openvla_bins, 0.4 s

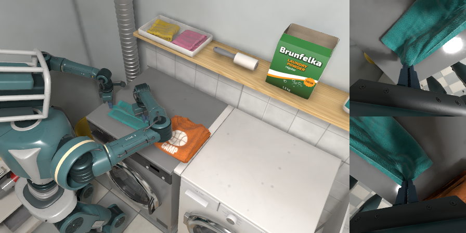R -153 17 1428, 0 67 74, 92 -30 26, 4. L -351 -61 1498, -1 66 75, 10 74 -66, 3. Base. Camera 1998, 1 -66 -75

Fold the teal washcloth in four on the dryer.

124 141 132 128 138 140 9 123 141 132 128 118 117 9 128 128 128
